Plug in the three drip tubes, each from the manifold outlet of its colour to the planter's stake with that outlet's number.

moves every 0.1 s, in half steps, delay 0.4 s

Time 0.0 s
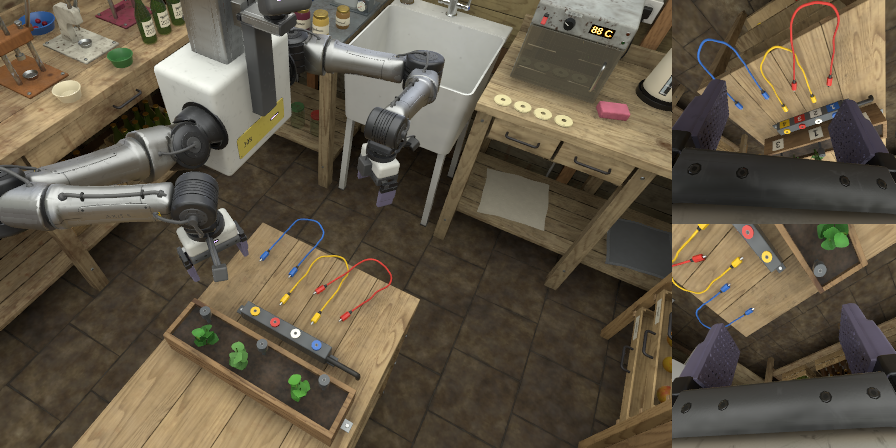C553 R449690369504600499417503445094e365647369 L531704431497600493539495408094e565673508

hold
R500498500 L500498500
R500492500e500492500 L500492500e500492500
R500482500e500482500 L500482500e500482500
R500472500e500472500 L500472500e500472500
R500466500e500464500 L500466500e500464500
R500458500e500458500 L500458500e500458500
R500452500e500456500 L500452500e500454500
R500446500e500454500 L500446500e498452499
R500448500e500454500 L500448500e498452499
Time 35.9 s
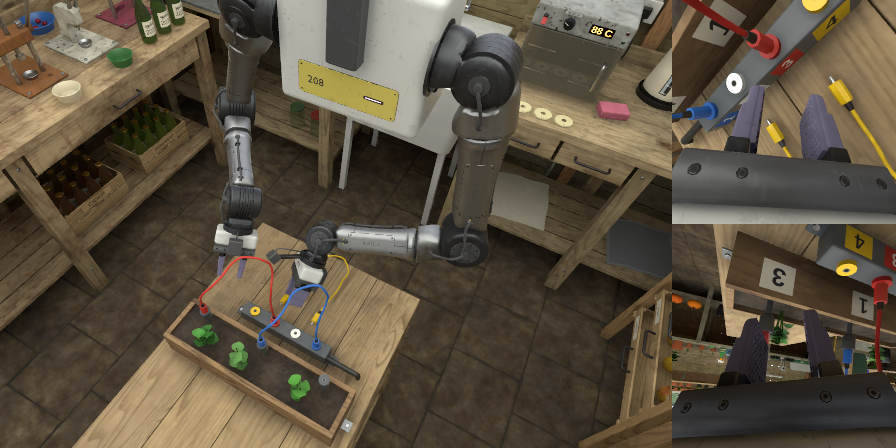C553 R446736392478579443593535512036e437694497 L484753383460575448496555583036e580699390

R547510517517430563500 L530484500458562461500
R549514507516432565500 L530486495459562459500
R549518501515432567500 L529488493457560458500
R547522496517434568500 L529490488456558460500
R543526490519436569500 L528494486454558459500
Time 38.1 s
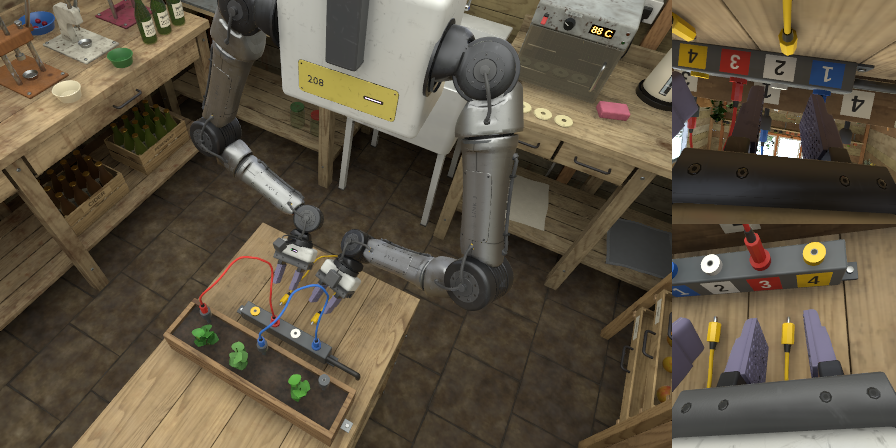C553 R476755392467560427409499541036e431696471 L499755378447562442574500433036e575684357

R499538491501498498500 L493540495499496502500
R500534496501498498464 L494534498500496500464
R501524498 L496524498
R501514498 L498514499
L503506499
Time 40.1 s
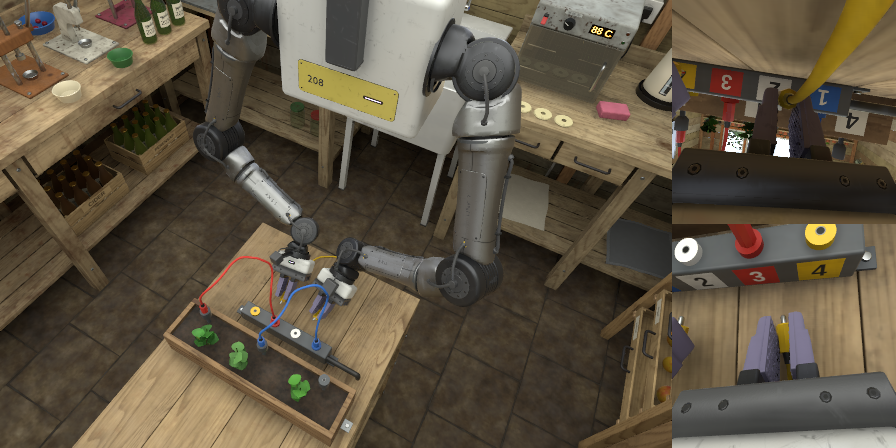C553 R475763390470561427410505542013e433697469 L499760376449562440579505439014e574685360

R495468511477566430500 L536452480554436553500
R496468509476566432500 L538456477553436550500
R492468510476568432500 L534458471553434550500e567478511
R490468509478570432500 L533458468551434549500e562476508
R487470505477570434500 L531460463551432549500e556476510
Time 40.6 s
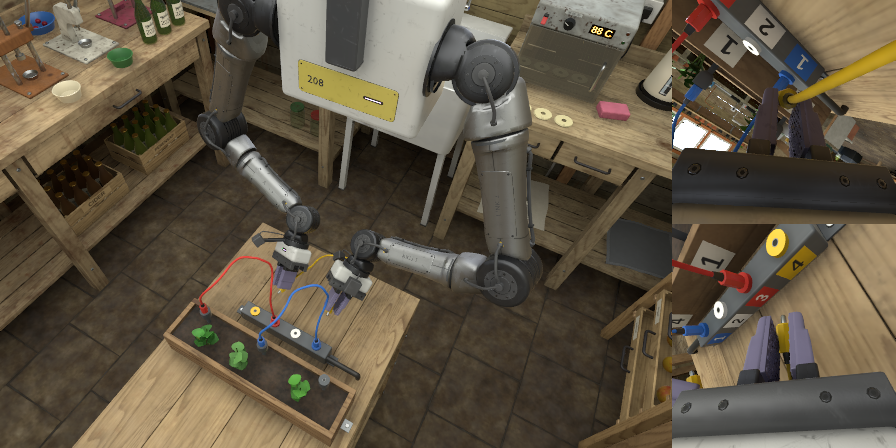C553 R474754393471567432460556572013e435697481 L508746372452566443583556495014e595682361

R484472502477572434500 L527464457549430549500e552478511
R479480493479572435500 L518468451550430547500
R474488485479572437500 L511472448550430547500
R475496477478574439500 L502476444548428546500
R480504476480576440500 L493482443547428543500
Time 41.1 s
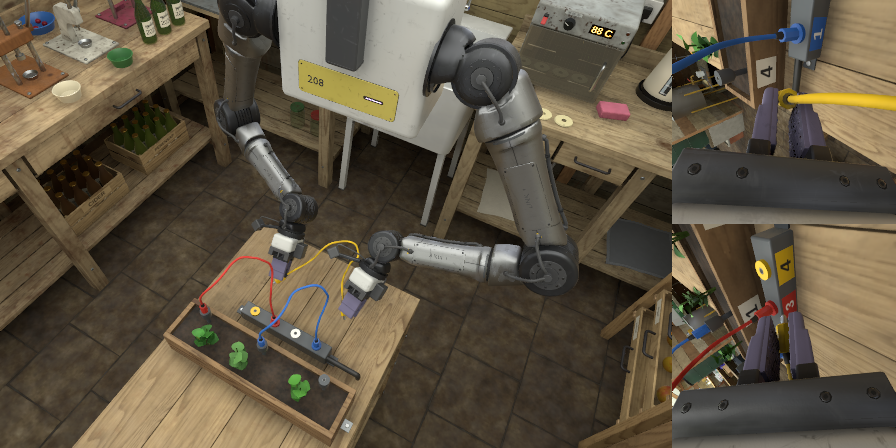C553 R471746395471572436545569557013e444697493 L517736363455571446532569565014e611676364

R480510474481576440500e571508491 L483490443547426543500
R481512473481574442500e572506484 L476494442545426543500
R483514473481566451500e568506478 L470498446540434538500
R487516475485554459500 L468500448531448530500
R487516475493534475500 L465504449519468517500e463516489
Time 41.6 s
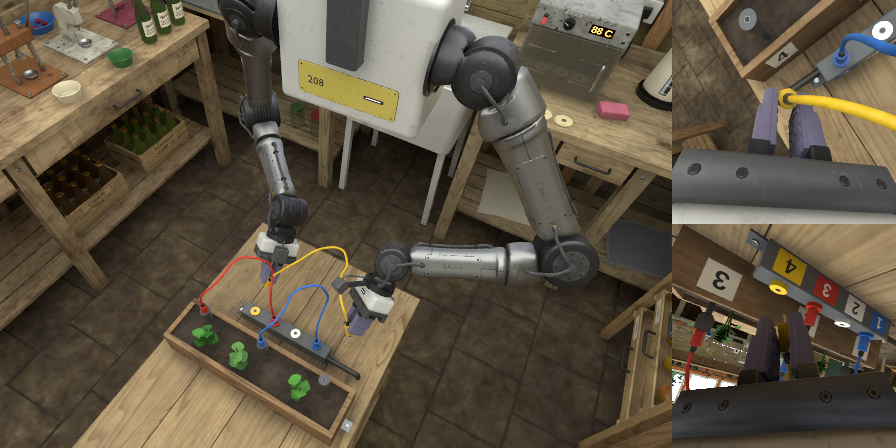C553 R465746389472577442595531496013e460698495 L517730348459576450457532585014e615675366

R485514474498514490500 L464506452e461508479
R487512475 L467506460e467504480
R491510481 L476506470500500500500e474504485
R496506490 L484504480
R497504492 L490500487
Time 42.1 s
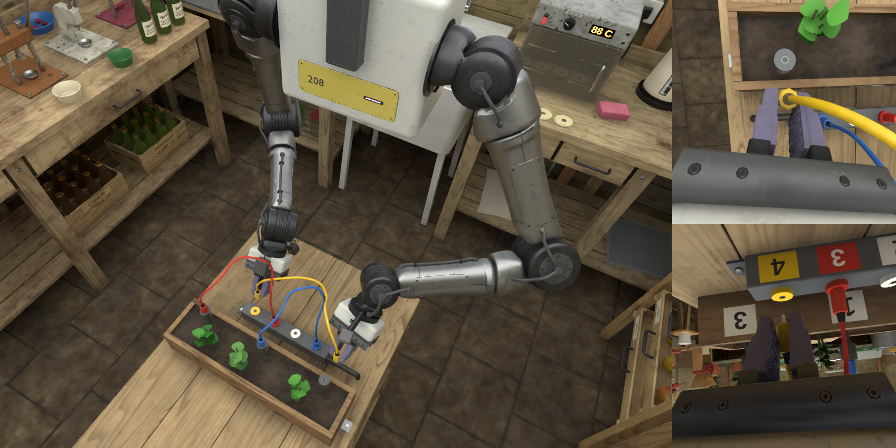C553 R461750382473579445590500456013e472700488 L508731335461579453423500564014e606680366

L496500494
L498500499
hold
hold
R500508500 L498508499
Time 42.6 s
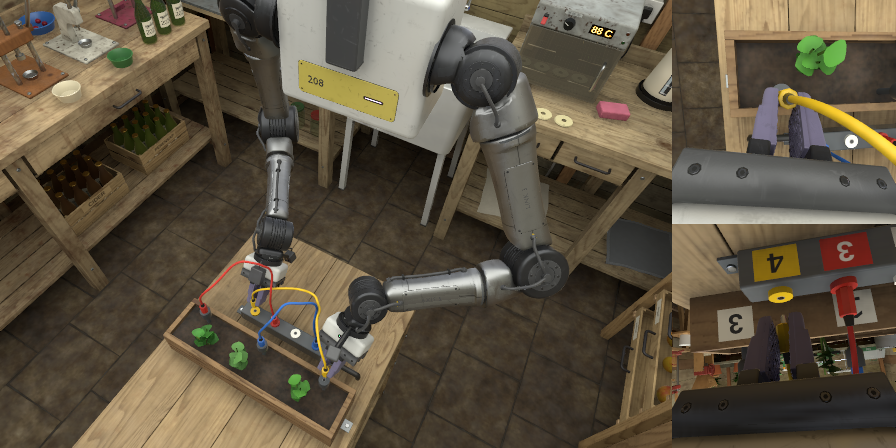C553 R460751379473579445590500456013e470701485 L504732330461579453423500564014e602681363

R498514499502500501500 L497516497502500501500
R498516499 L499520497
R501514498 L498518499
R502514501 L499516502
R499514502 L501516503
R501516503 L504516502
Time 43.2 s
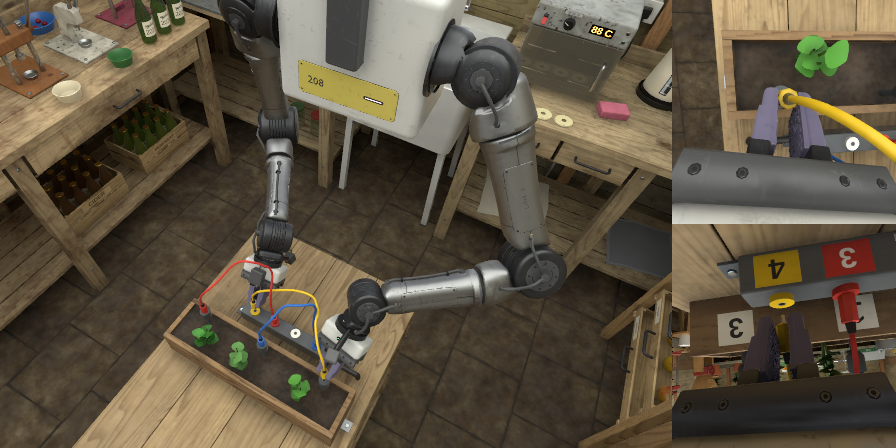C553 R459754379473579446590501456013e470701484 L504734329460579453423500564014e601681364

R501516503 L503516503
R502518505 L504520506
R504522506 L504526506
R504526506 L506530507
R504530506 L504532506
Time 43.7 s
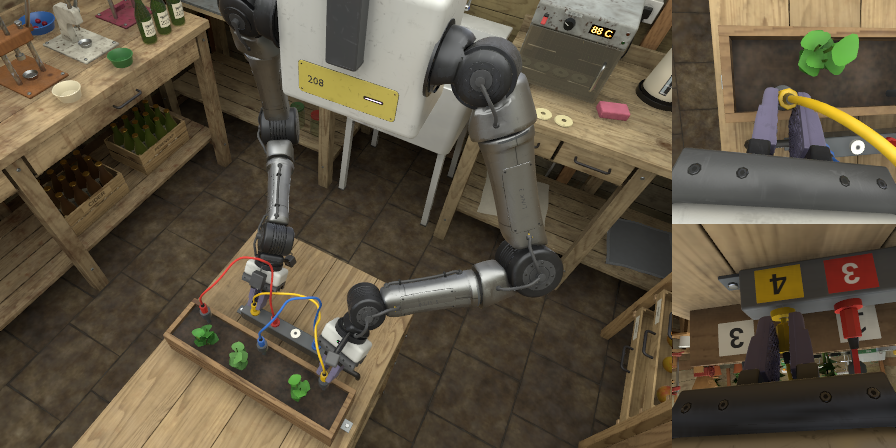C553 R460757379472579445590501456013e471701484 L504737329460578453423500564014e601682365

R503526508 L504536506
R505528509 L504532506
L505530509
L505528509
R504518506 L504518506
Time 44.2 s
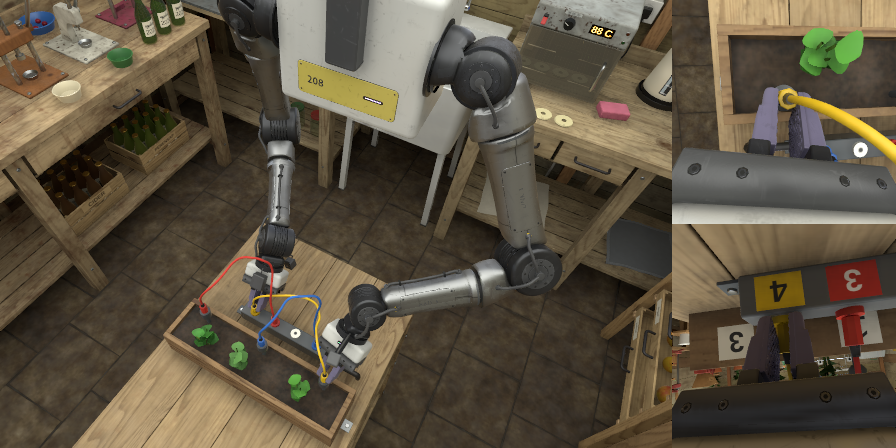C553 R460758379472577443590500456013e472701484 L504739329459577451423500564014e601683367

R502506505 L502508505
R501500503 L501502503
R501496503 L501498503504500495500
L501496503
hold
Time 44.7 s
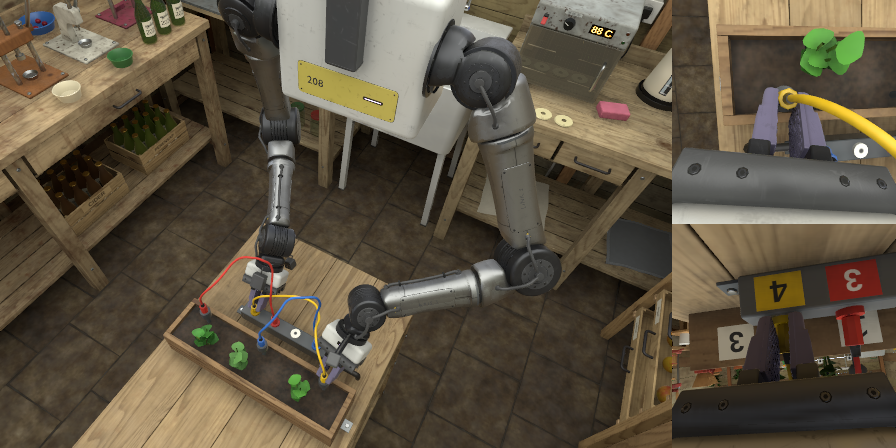C553 R459758379472578444590500456013e472701484 L504739329459578452423499564014e601683366

hold
L504506506
L507514509
R502496501500500500500 L507520509
L507524509
L507528509
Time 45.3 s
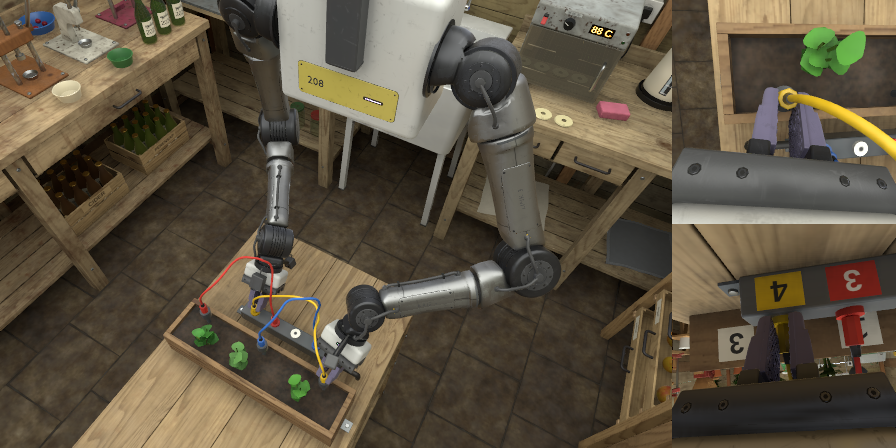C553 R459758379473580446590500456013e471701483 L504739329461579453423500564014e600683366

L507532509
Le494500498
L507530509
L503524508
L502514505
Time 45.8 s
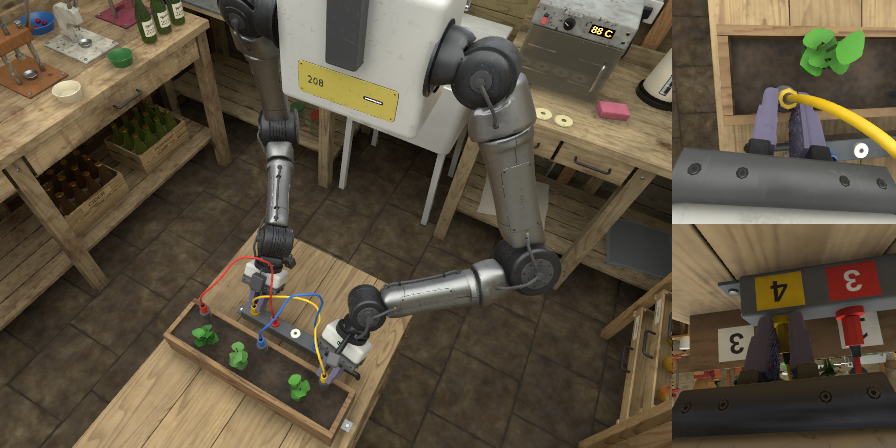C553 R460758379473580446590501456013e471701483 L504739329459577452423500564014e601683367

L501506503
L499500502
L499498502
hold
hold
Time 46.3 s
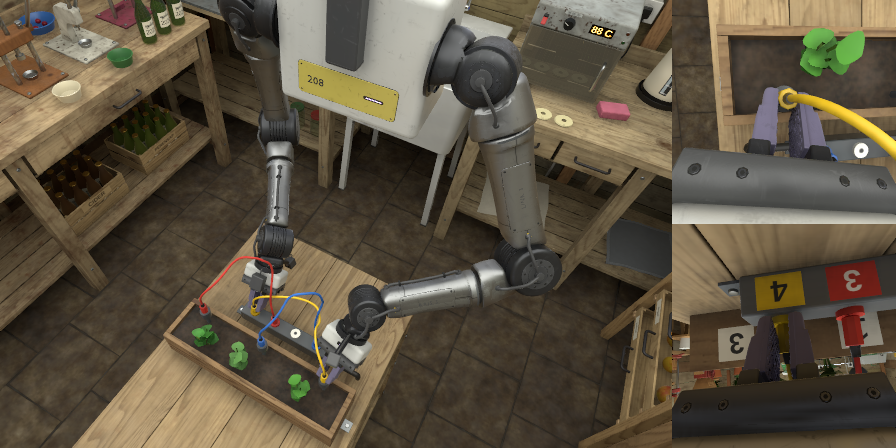C553 R460758379473580446590501456013e471701483 L504739329459578452423500564014e600683366

R502498501 L499502502
R502502501500500500523 L499504502500500500522
hold
hold
hold
hold
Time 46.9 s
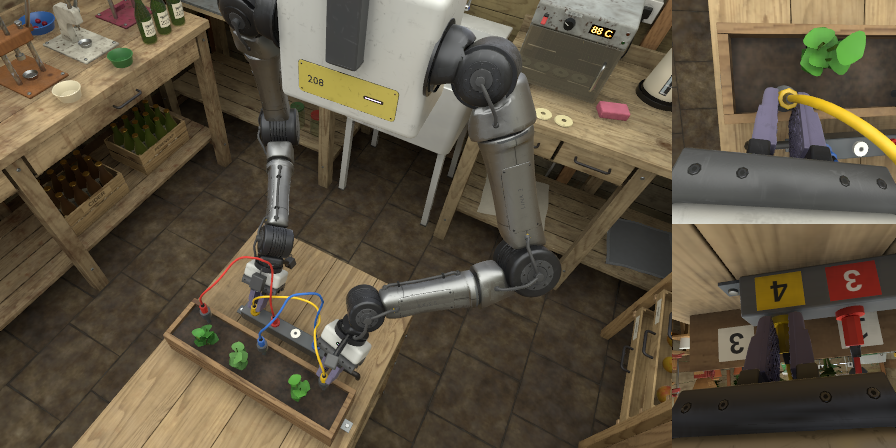C553 R460758379473580446590501456013e471701483 L504739329461579453423500564014e600683365

hold
L501500498
hold
R500500504 L503500503
R508498518 L511498515
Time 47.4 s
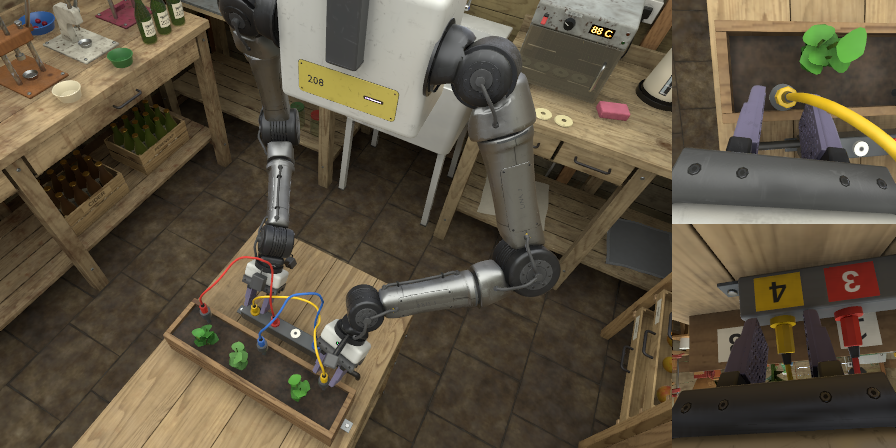C553 R460758379473580446590501456036e471701483 L503739329461579453423500564036e600683365

R517492537 L524494532
R527482561 L540492556
R532472574e514478575 L547490574e552492530
R530460580 L545488584e552492532
R522450576 L540486586
R517442570 L536486586
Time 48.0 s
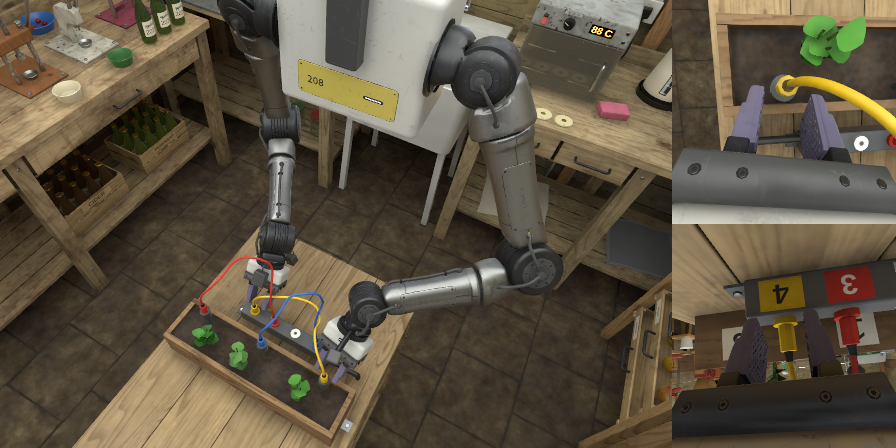C553 R462757384473580446590501456036e474699490 L507738334461579453423500564036e605682369

R514436566 L533486587
R508432560 L530486588
R504434552 L525486591e527500544
R502450538 L521488589
R500466522 L518488581
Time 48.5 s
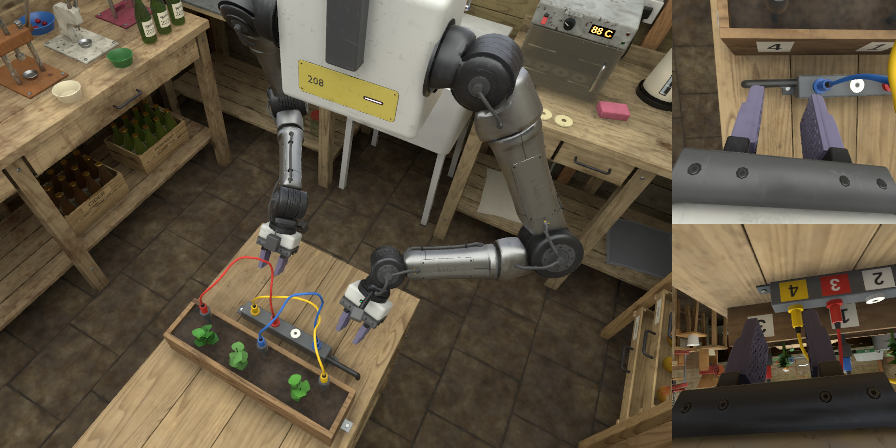C553 R468744404473580446590501456036e477691511 L518735356461579453423500564036e617681379

R499484508 L513490562
L508494538
L504498517
hold
hold
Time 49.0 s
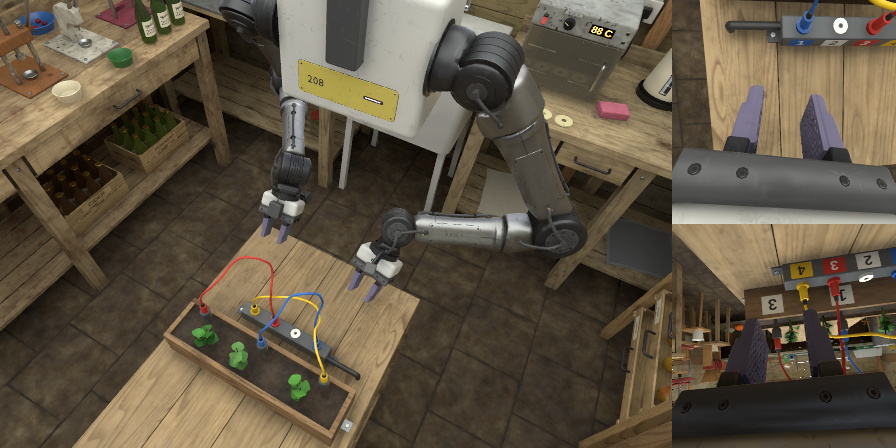C553 R469731414473580446590501456036e477685520 L524731379461579453423500564036e622682391

R500500500
hold
hold
hold
hold
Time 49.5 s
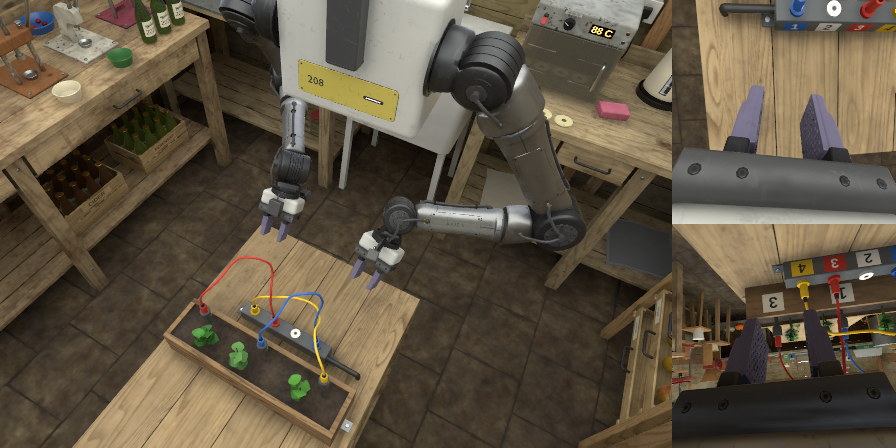C553 R469731414473580446590501456036e477685520 L525731382461579453423500564036e623682393

hold
hold
hold
hold
hold
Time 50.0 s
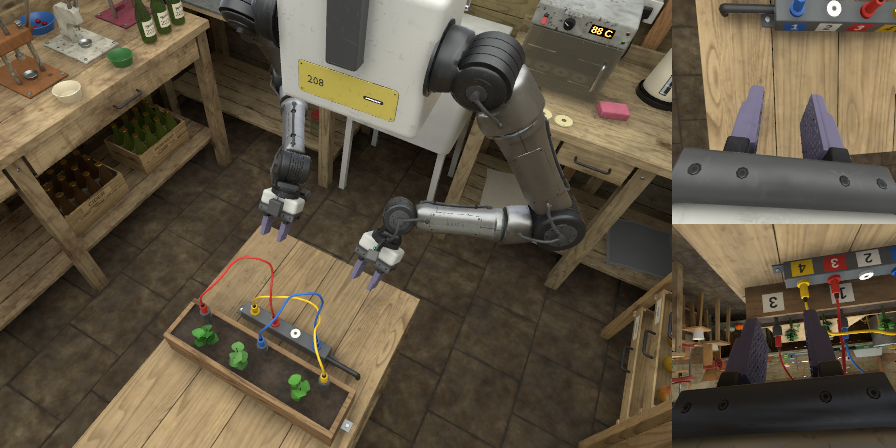C553 R469731414473580446590501456036e477685520 L525731382461579453423500564036e623682393

done
